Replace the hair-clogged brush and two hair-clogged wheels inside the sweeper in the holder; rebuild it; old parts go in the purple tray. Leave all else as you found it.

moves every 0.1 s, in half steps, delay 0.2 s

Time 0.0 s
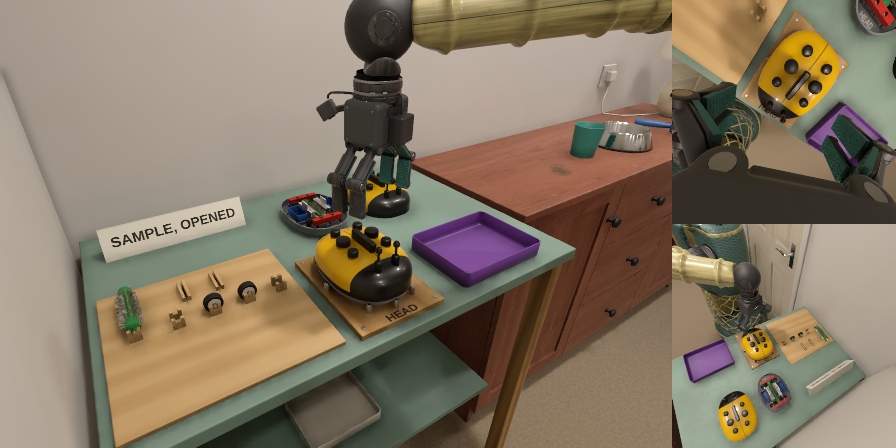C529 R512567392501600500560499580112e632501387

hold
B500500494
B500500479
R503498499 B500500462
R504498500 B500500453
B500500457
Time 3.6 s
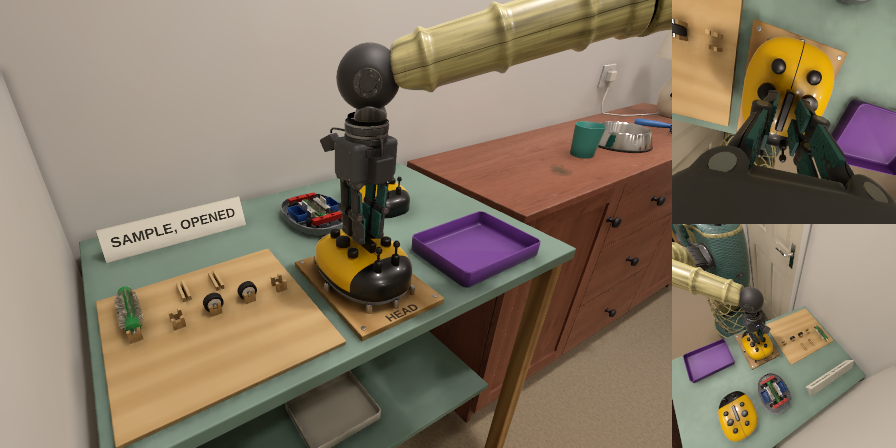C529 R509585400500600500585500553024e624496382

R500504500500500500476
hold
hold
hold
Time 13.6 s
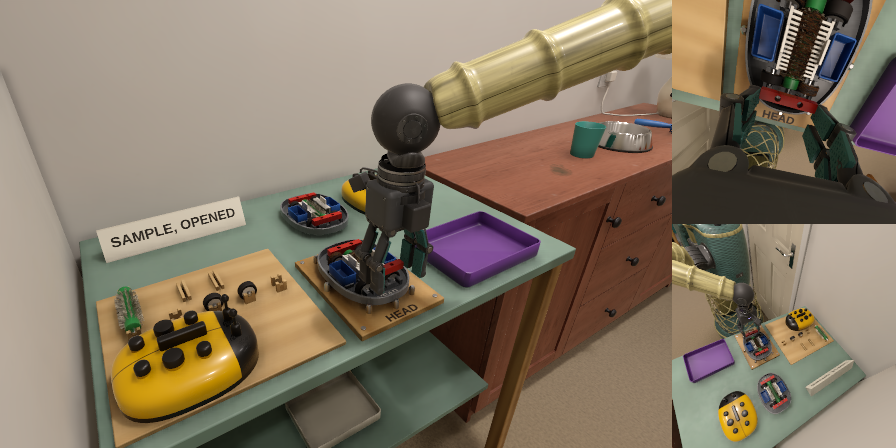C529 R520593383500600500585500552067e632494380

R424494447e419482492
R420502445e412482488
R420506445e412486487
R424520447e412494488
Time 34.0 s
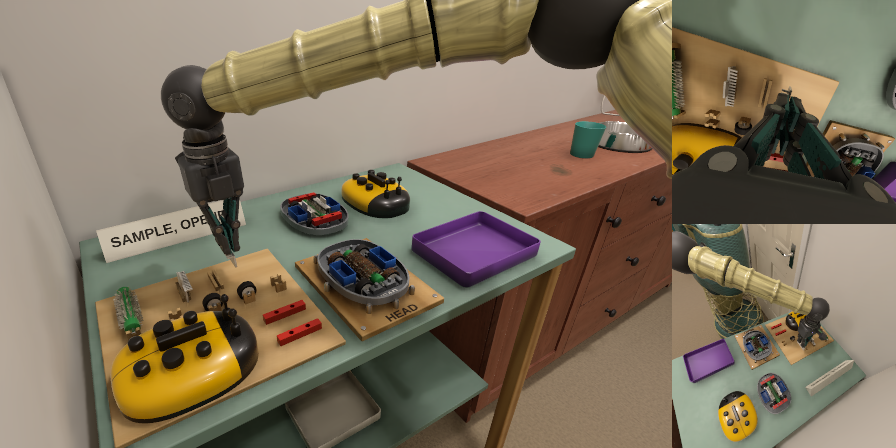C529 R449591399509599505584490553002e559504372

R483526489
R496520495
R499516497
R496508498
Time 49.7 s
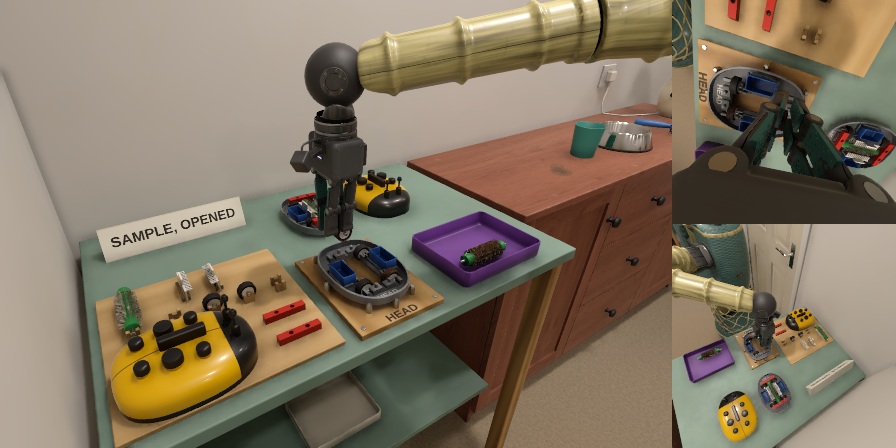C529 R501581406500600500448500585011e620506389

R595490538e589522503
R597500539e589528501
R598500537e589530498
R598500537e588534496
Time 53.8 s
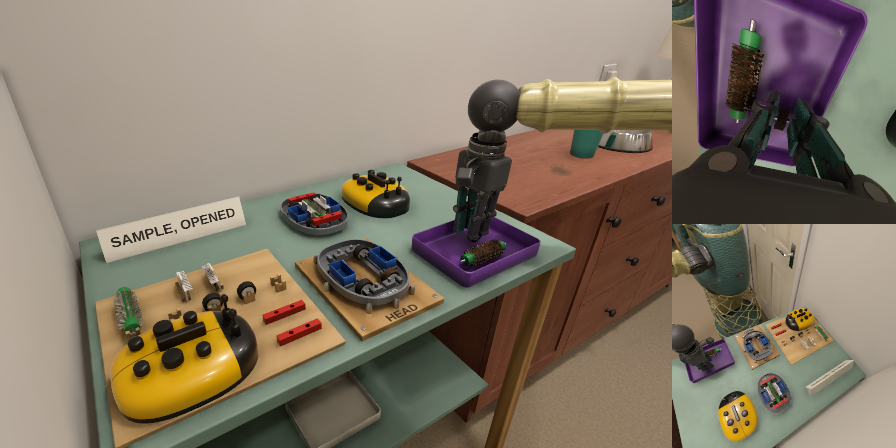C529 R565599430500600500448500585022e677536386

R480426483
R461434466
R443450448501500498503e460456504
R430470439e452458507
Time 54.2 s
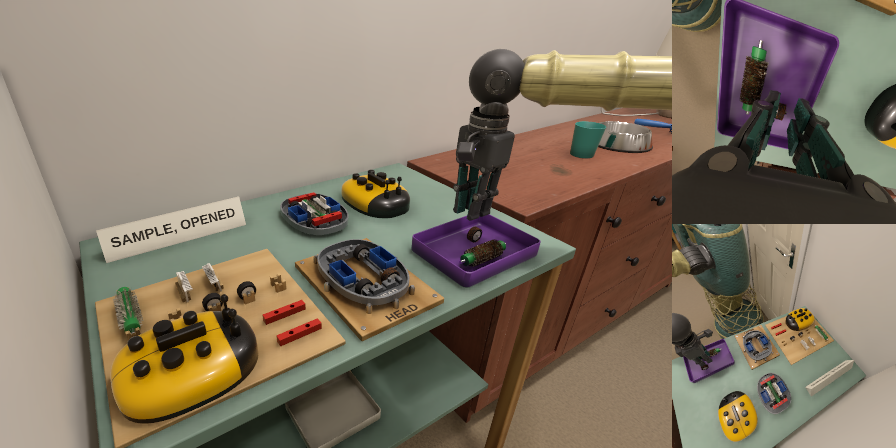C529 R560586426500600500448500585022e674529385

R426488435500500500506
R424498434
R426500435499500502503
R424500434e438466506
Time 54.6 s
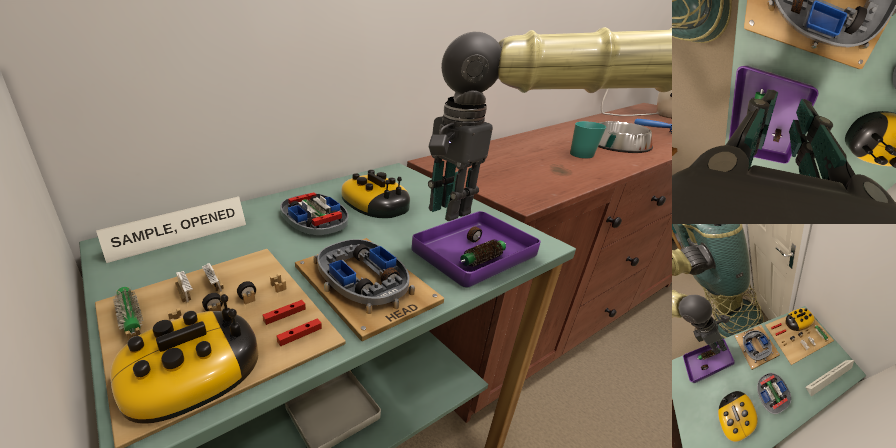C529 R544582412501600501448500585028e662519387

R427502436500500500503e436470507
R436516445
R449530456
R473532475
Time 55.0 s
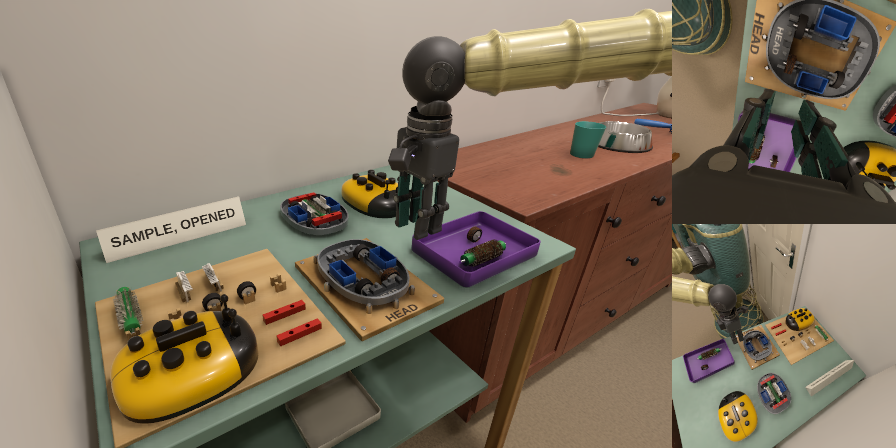C529 R528583399501600501448500585035e647511388

R492524494
R502512501
hold
hold
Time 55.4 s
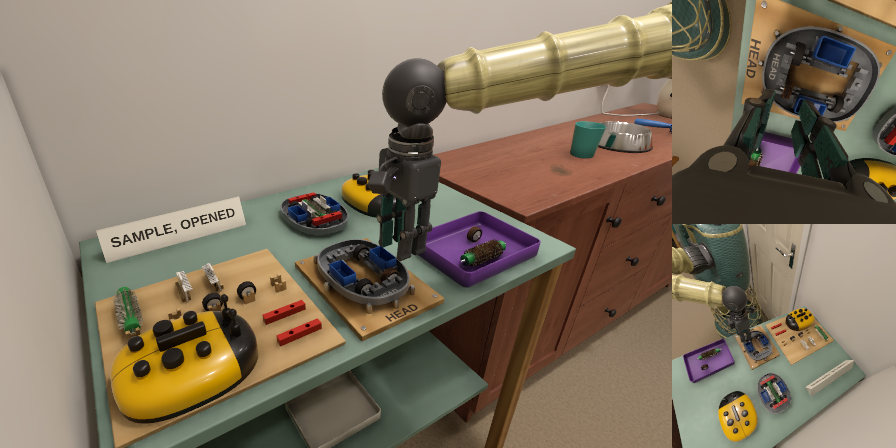C529 R525588396501600501448500585035e644511389

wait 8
R500500500
hold
hold
hold
R497526496500500500481
R496548495e495518511
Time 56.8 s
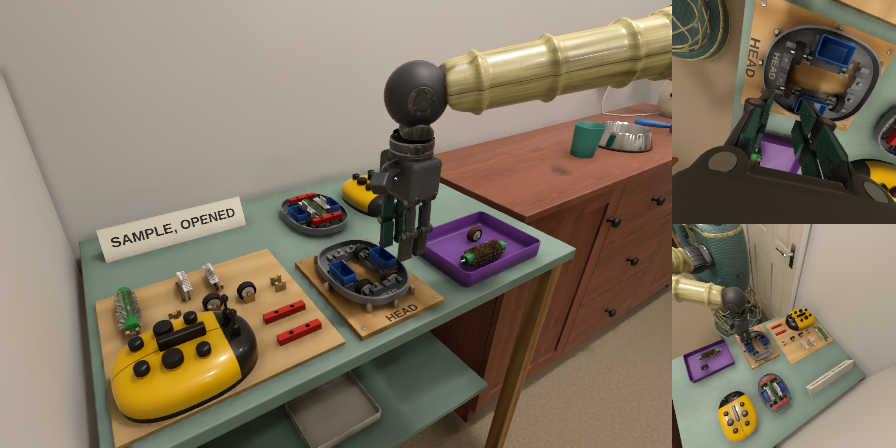C529 R525589396500600501448500585035e644511389

R496544498
R500524500499500502500
R501514498
R498512499
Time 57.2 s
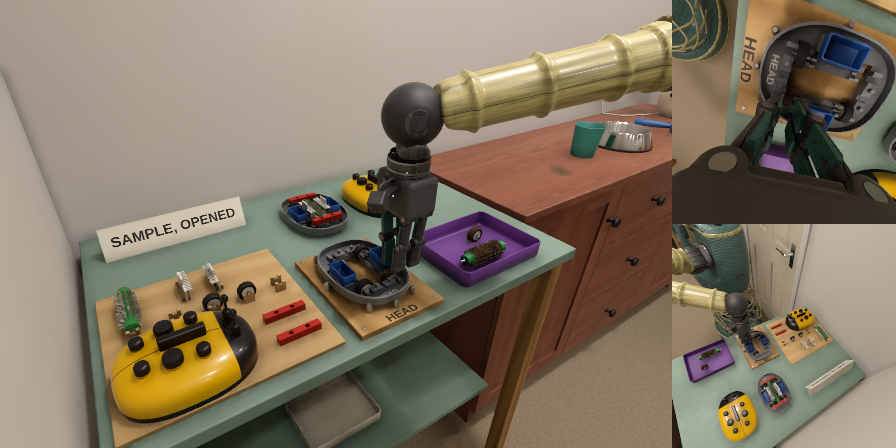C529 R525597396500600500447500585016e643514390

R498508499
hold
hold
hold
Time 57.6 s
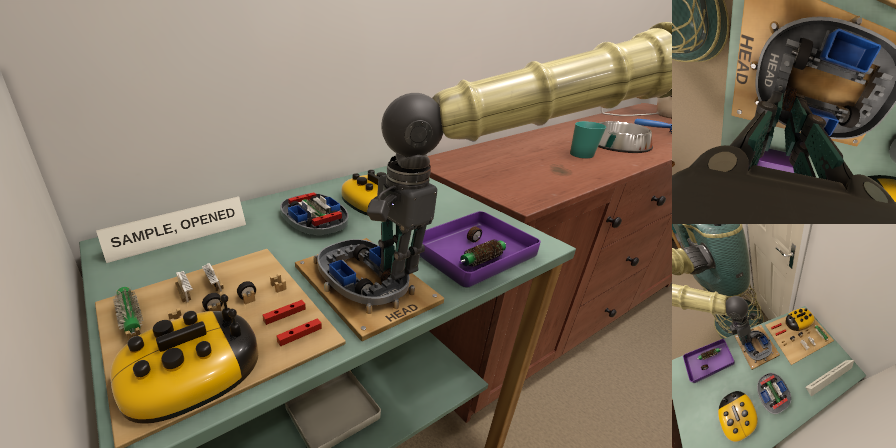C529 R525599396500600500448500585016e643514391

R500500500500500500484
hold
R498498499
R498498499
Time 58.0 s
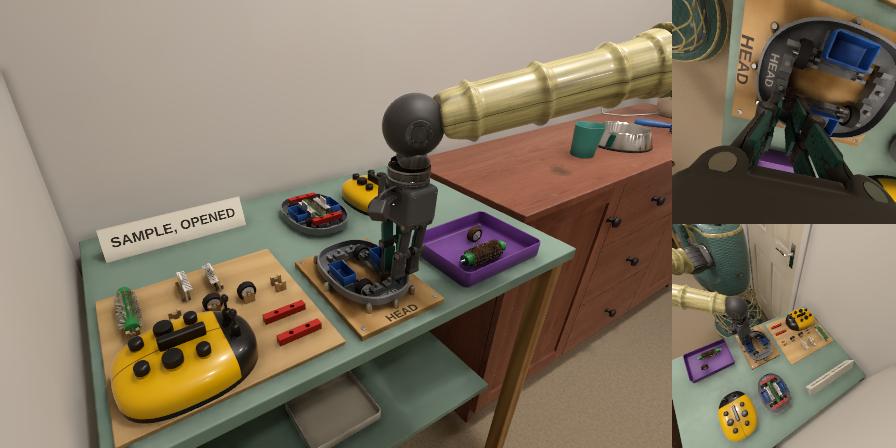C529 R525599396500600500448500585012e643515391

R498494499
R498474499
R500450500
R507430504e514486489
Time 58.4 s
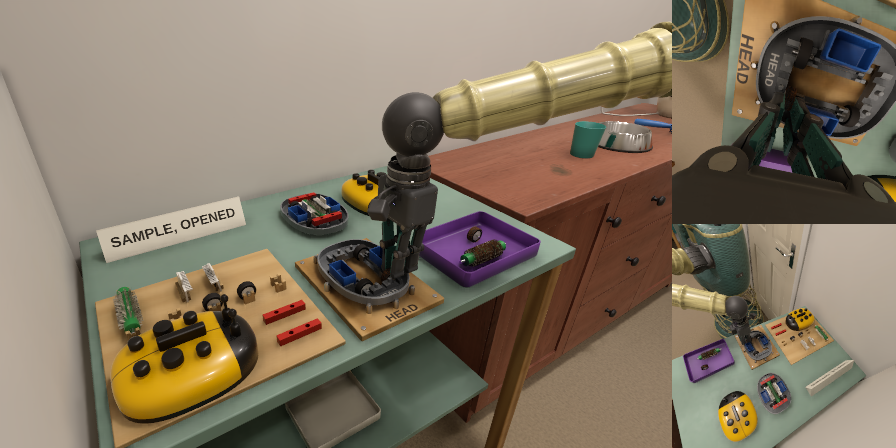C529 R525598396500600500447500585011e643513390

R517422515e523490490
R535434533e537498490
R551448553e548510491
R563472566e553522493
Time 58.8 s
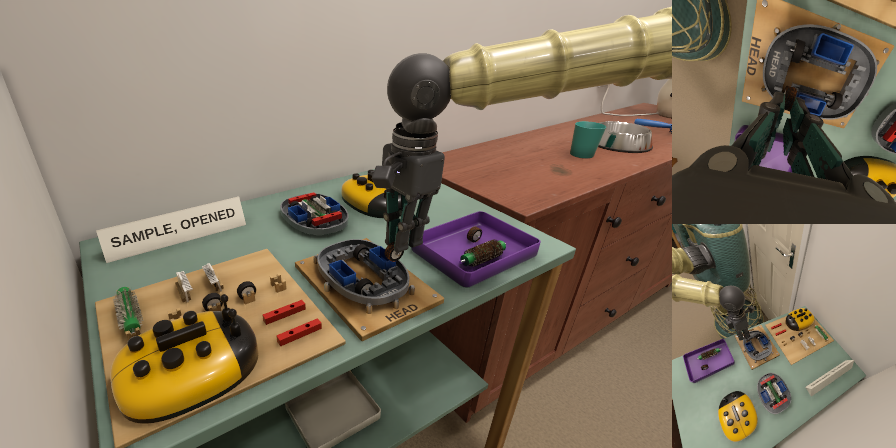C529 R527583398499600500448500585011e649511388

R567490570e555532497
R565510570e549538501
R561524565e545538500
R542538544e530532502
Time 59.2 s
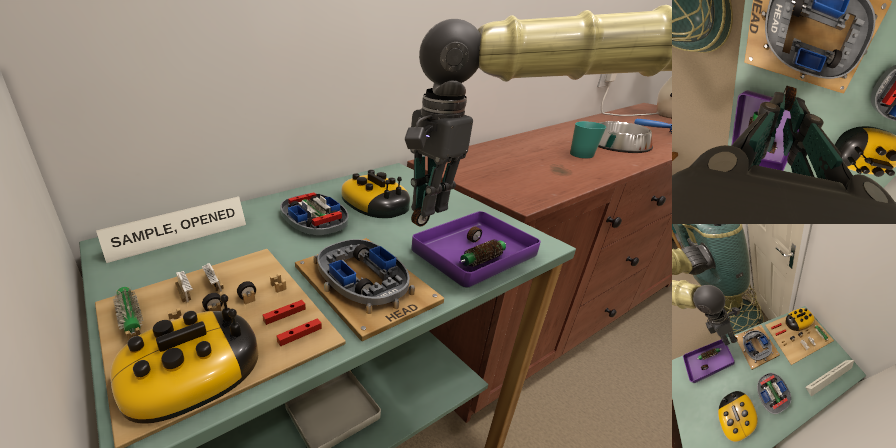C529 R541577413499600500448500585011e661518387

R524540524e516524504
R507526508
R500508500
R499500497
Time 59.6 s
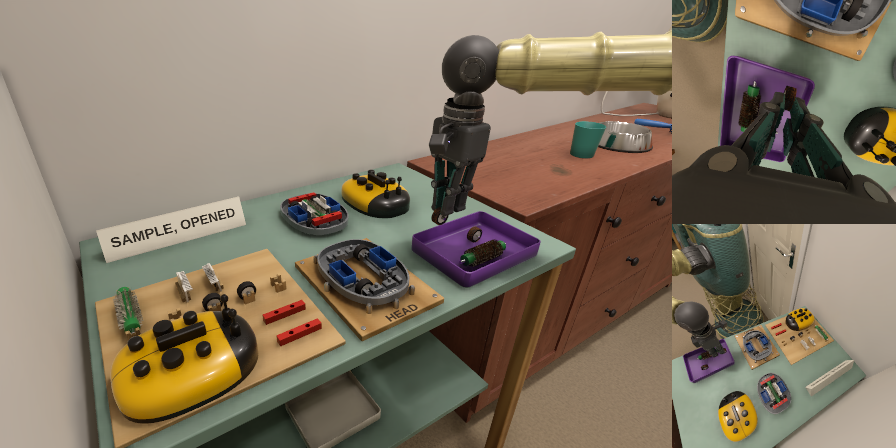C529 R550585422500600500448500585011e666524387

hold
hold
R498524499
R499548497
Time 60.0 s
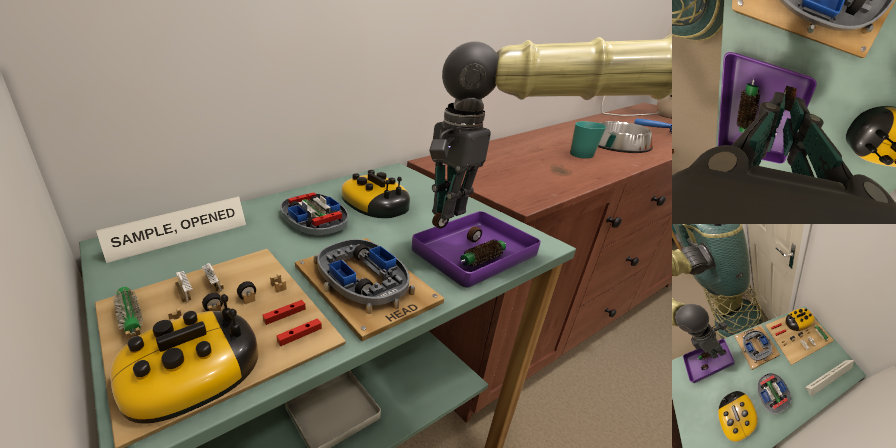C529 R550586422500600500448500585011e666524387

R500560496
R500556496
R499542497e501518507
R498526499
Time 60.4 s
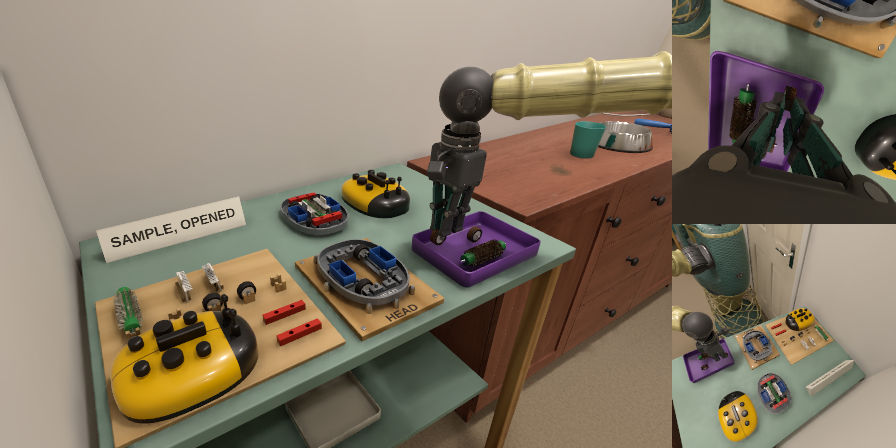C529 R550597421500600500448500585011e665527388

R500512500
R501502498500500500511
hold
hold
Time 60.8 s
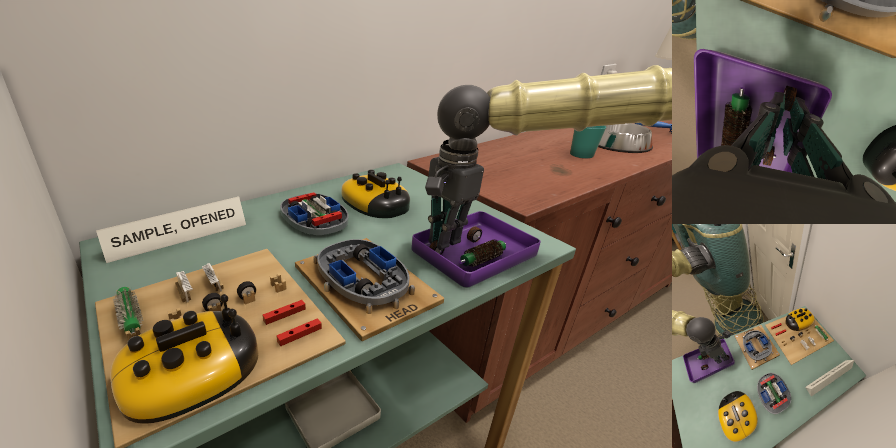C529 R550601421500600500448500585012e665528389

hold
hold
hold
hold
R499478497
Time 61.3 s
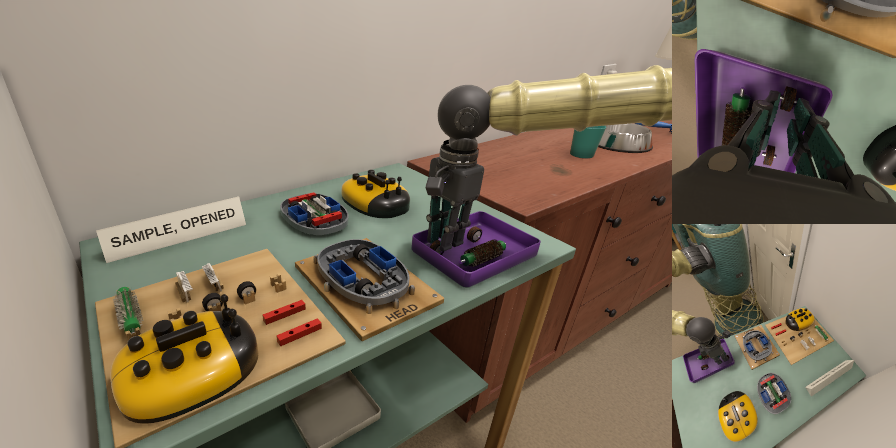C529 R550601421500600500448500585022e665528389

R497454496
R489430495
R477422488e480468494
R451432477e458458499
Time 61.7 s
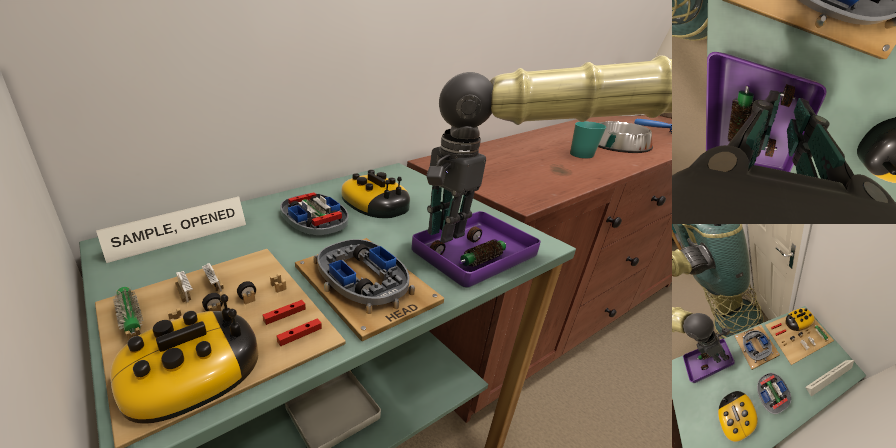C529 R549592421500600500448500585022e665525388

R425452466501500498503e434450502
R408472460e419452505
R403488457500498500503
R405498458
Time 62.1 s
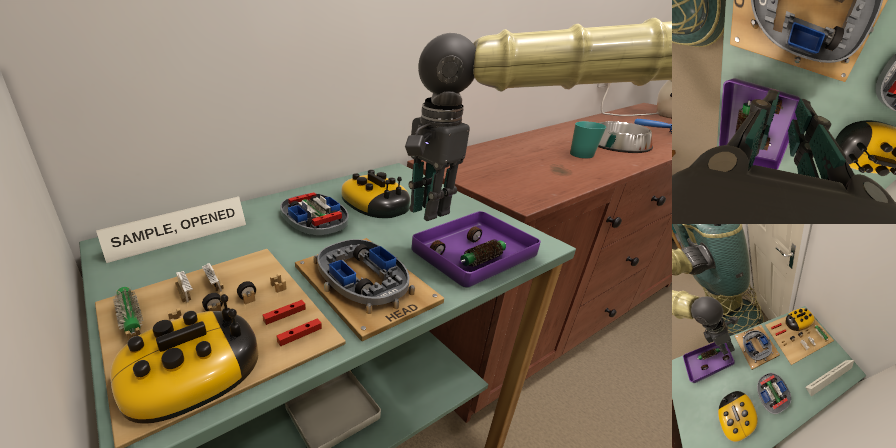C529 R534581414501600501447500585025e652515388

R405500458499500502503e411470502
R401500456e410474501
R403500457500500500503e409476498
R403500457e408480495
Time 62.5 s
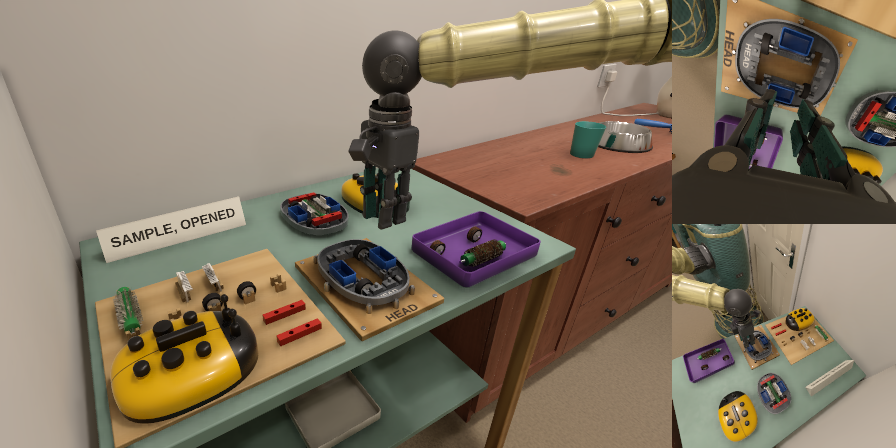C529 R513581405501600500447500585031e631507389

R404500455e409484494
R403500457e409486489
R405500458501500503506e408488486
R405500458e412492484
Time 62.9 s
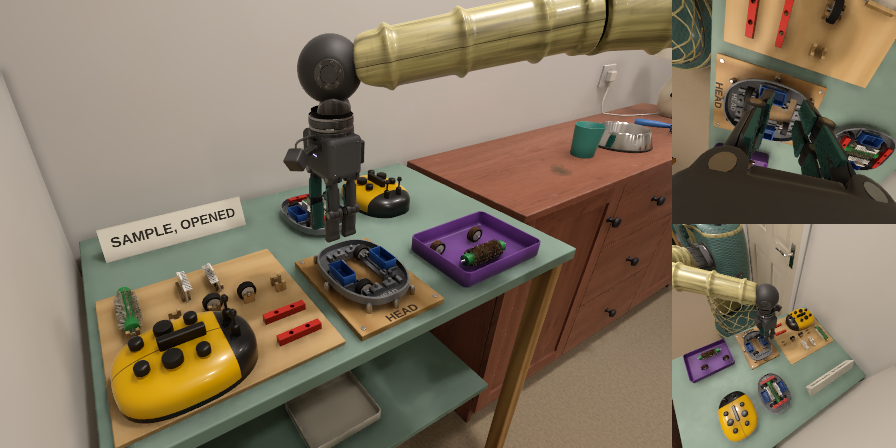C529 R491581396501600500447501585034e609503387

R403498457e406494481
R405500458e407498479
R405500458499500502505e409502476
R405502458e408506473
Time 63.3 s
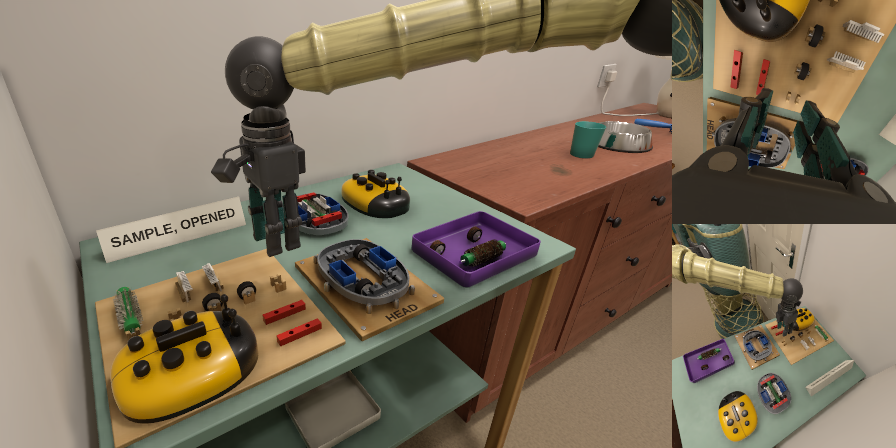C529 R470581386501600500447500585040e588502383

R408510460500500500503e411510472
R423528465e425518480
R446546474
R474542489501500503500
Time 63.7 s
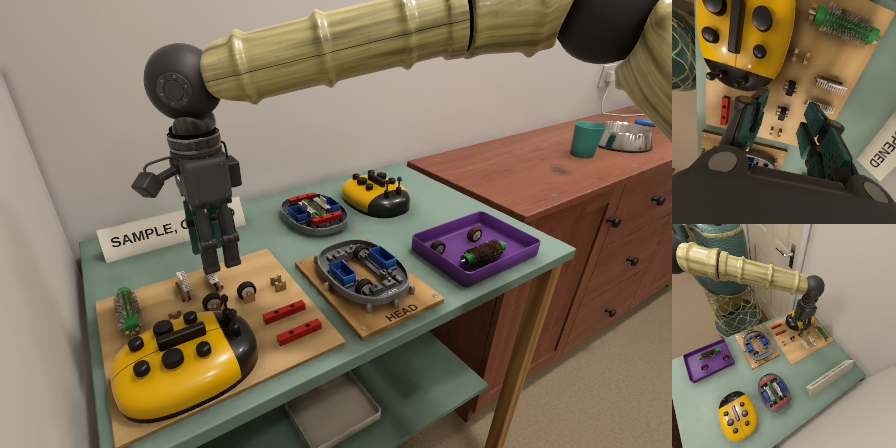C529 R450584378501600500447501585049e568504377

R492526498
R500510500
hold
hold
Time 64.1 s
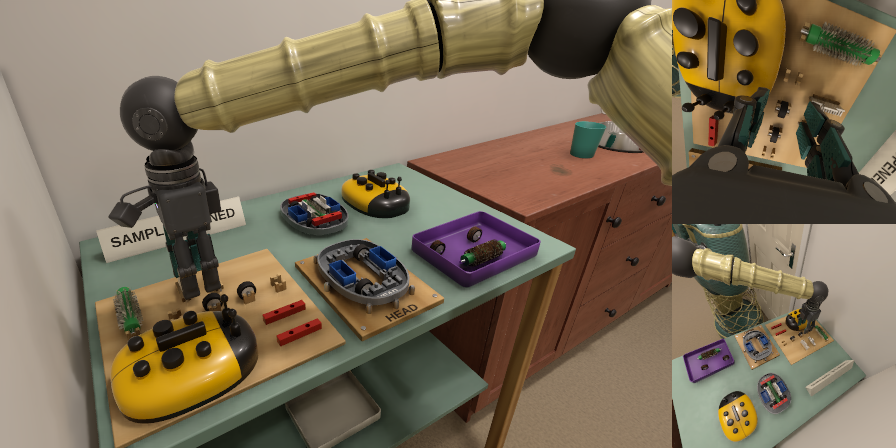C529 R446590376500600500447500585049e564507377

hold
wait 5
R500508500500500500488
R499518502500500500471
R499526502
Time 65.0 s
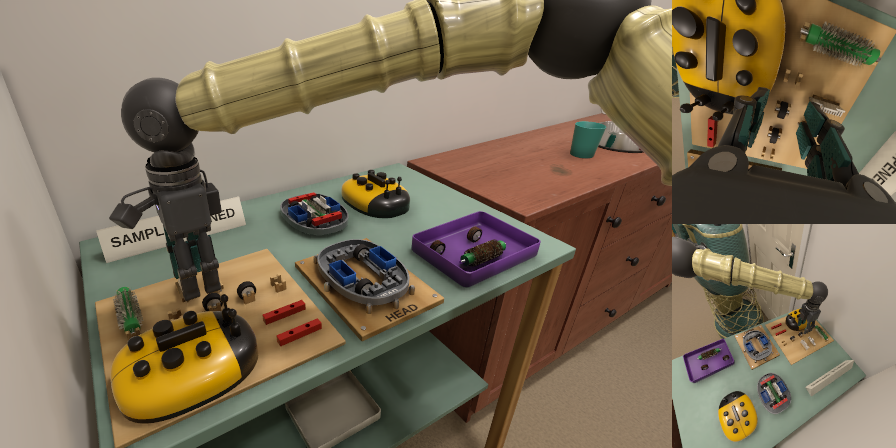C529 R446591376500600500447500585049e564507377

R499528502
R499530502e495518509
R497530501
R500520500
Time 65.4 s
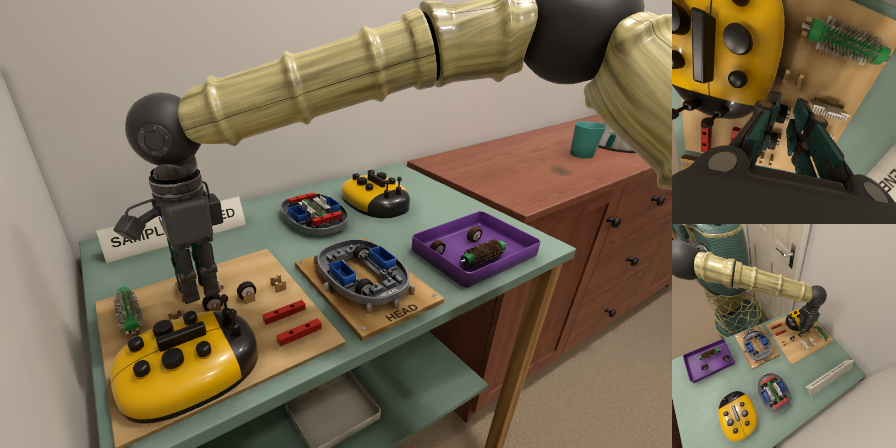C529 R446596377500600500447500585020e563510378

R501506498
hold
R500500500500500500480
hold
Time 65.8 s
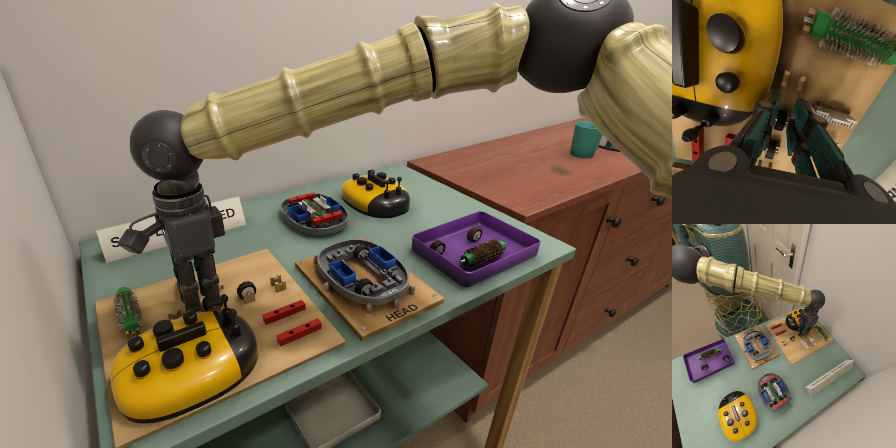C529 R446600377500600500447500585020e563511379

hold
hold
hold
hold
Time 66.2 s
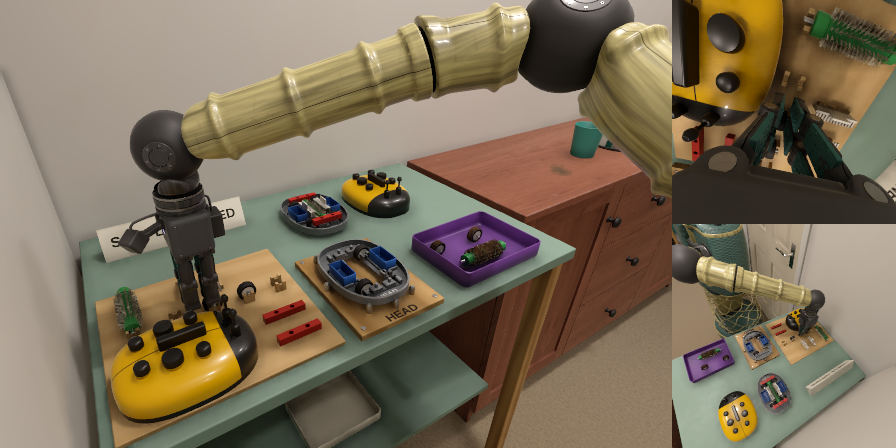C529 R446600377500600500447500585011e563511379

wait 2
R501478498
R504456500
R518442509
R536444521e543480509
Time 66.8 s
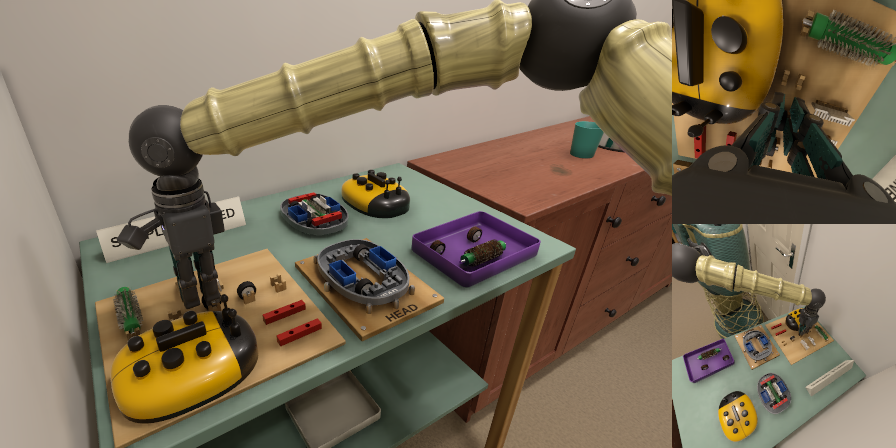C529 R447595377500600500447500585011e564509378

R561462534e563486521
R577482542e577490526
R583494545e581496526
R584498547e582498524
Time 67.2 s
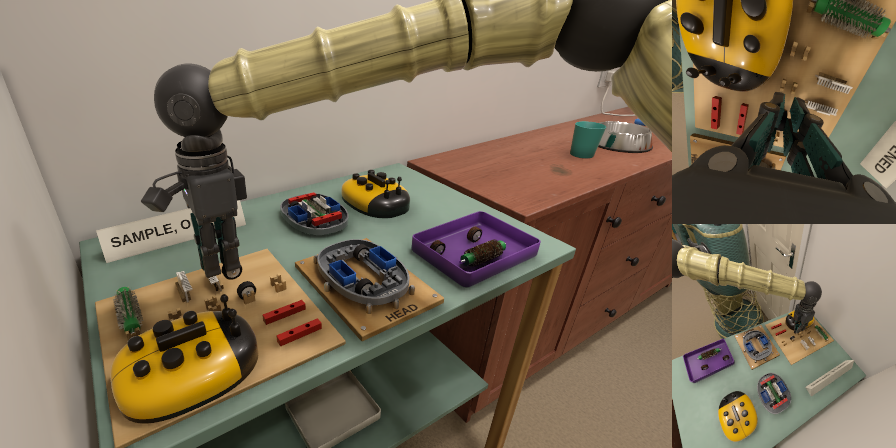C529 R459587384500600500447500585011e578505382

R584500547e580500523
R584498547e581504521
R584500546e580506519
R581502544e578508515
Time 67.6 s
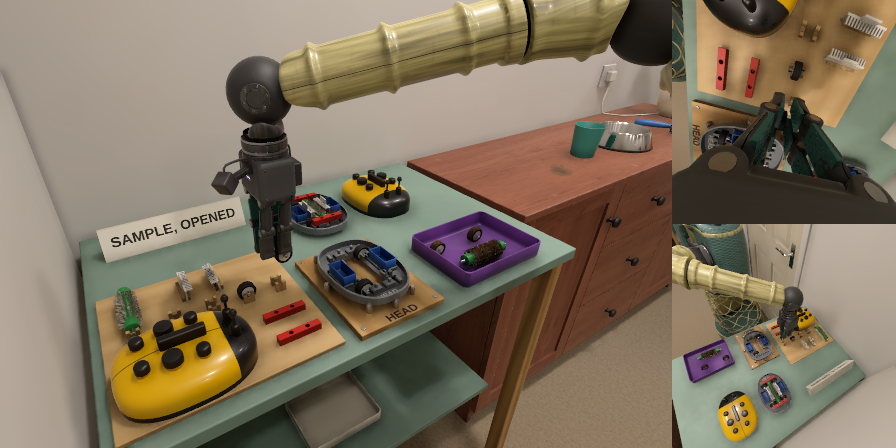C529 R478586394499600500447500585011e596505387

R571508541e567512514
R558518532e553514511
R532526516e527512509
R509524505
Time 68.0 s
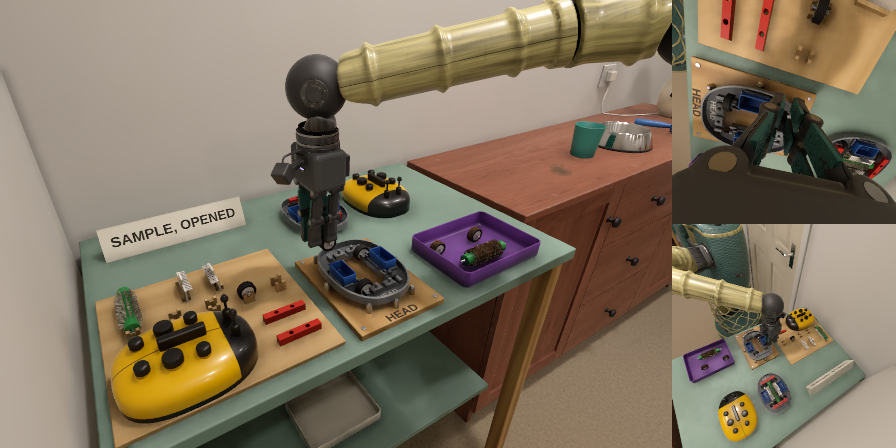C529 R494589403500600500447500585011e612508390

R498514499
hold
hold
hold
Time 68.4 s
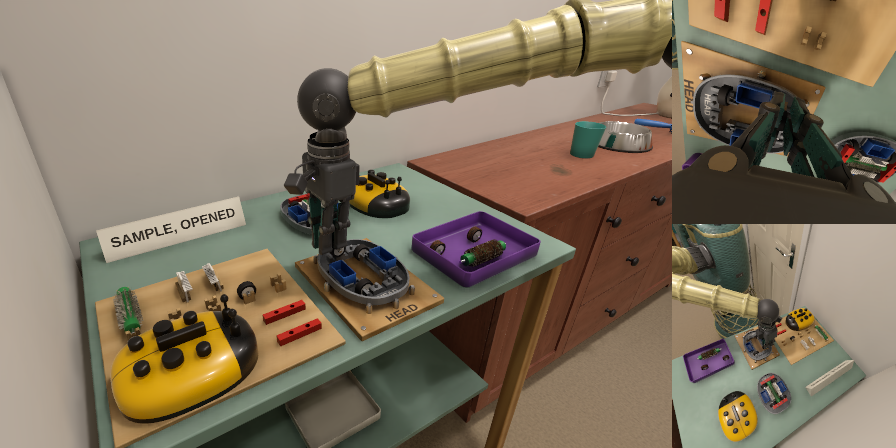C529 R495592404500600500447500585011e613509391

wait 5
R498502499
R498506499
R498510499
R498510499
R501508498
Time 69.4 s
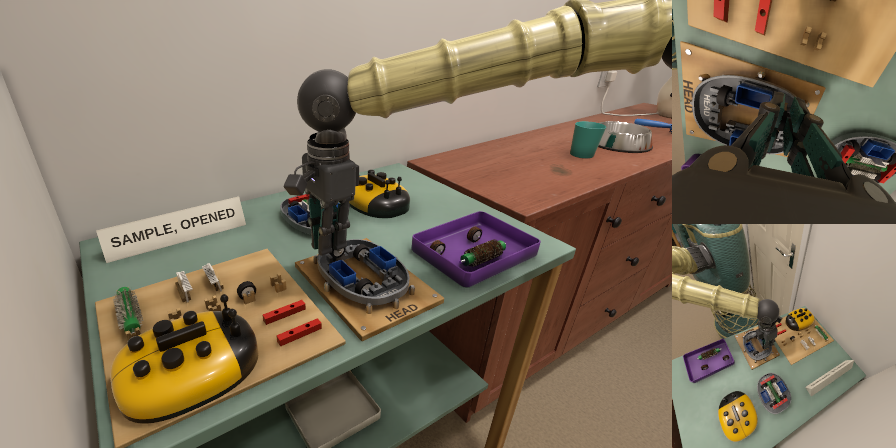C529 R495593404500600500447500585011e612509391

R501508498
R500508500
R500510500
R500510500
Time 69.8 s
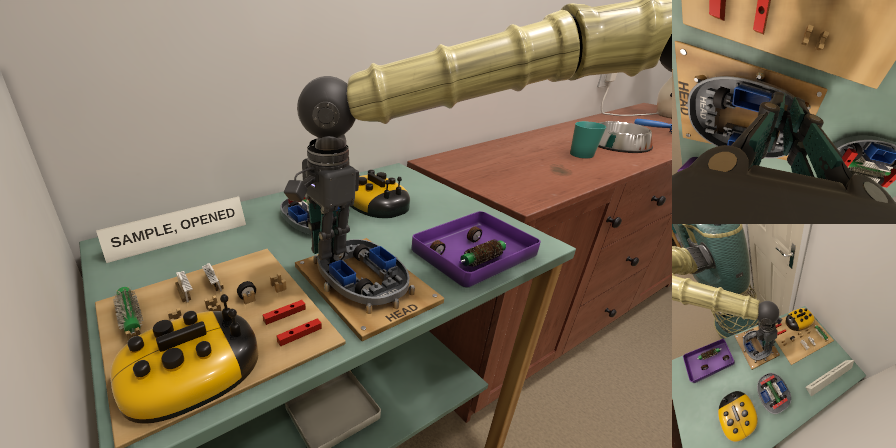C529 R495595404500600500447500585011e612510391

R499508497
R498508499
R497508501
R499506502
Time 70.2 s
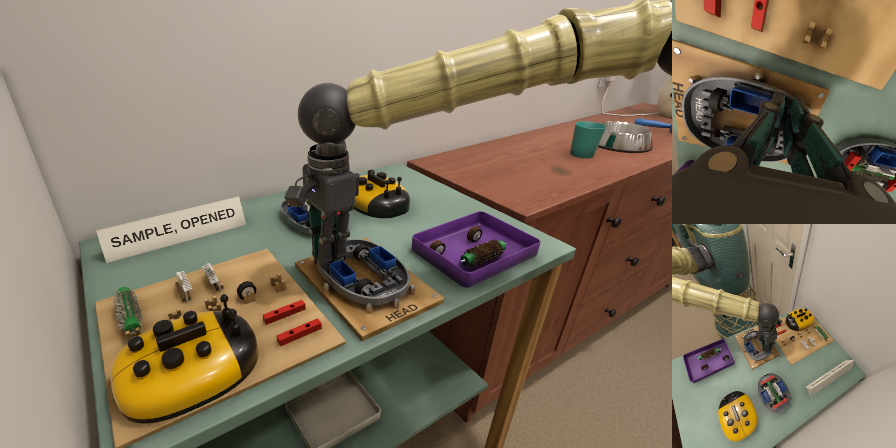C529 R495598403500600500447500585011e611510392

R500504500
hold
R500500500
hold
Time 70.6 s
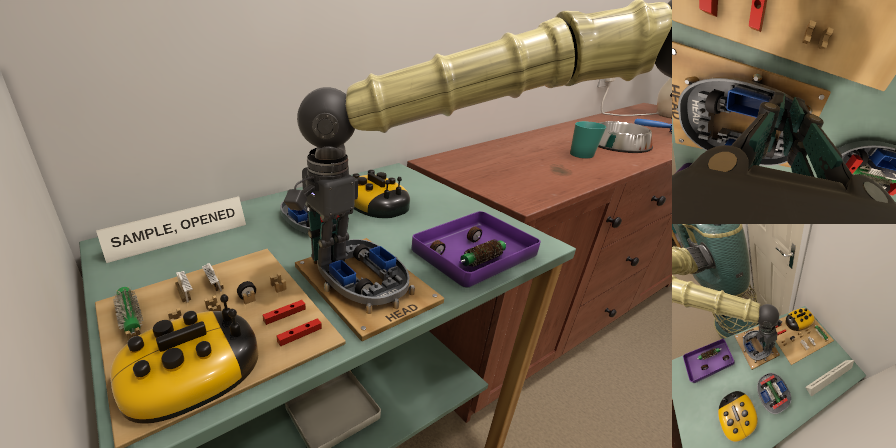C529 R495599404500600500447500585011e611511392

hold
R500500500500500500510
R500500500500500500505
hold
hold
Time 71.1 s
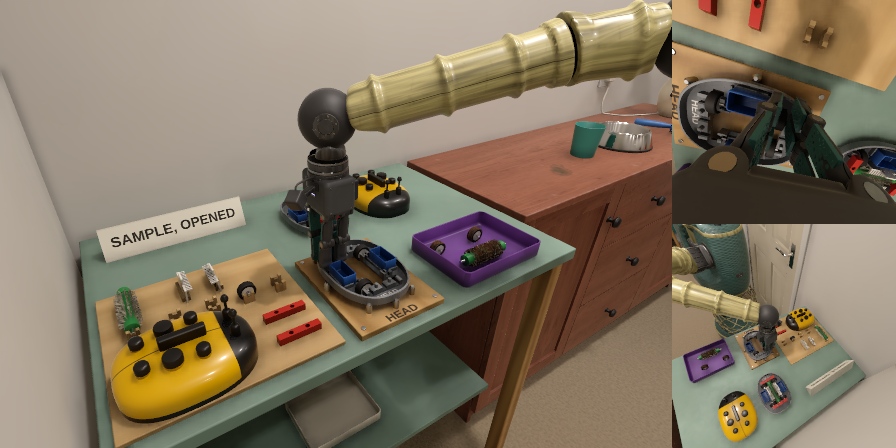C529 R495599404500600500447500585020e611511392

hold
hold
R500488500
R501466498e506494496
R490450493e497486492
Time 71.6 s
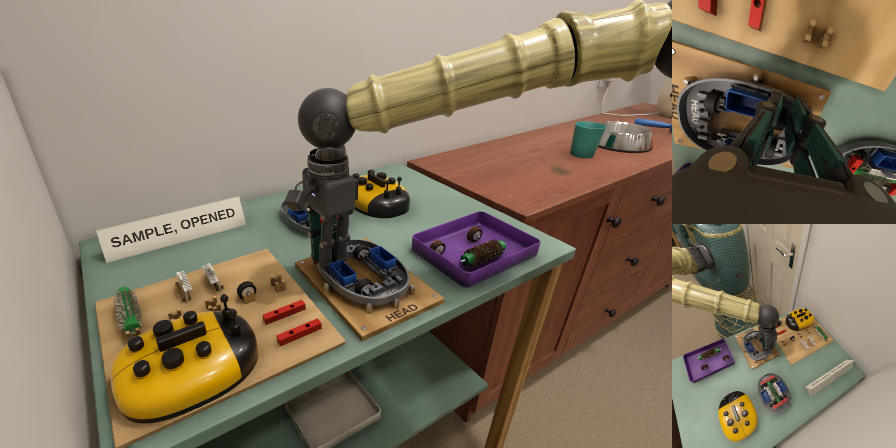C529 R495599404500600500447500585016e611510392

R472446484e478478486
R449458472500500500503e456478484
R432478463e436486485
R423492458501500498514e422492485
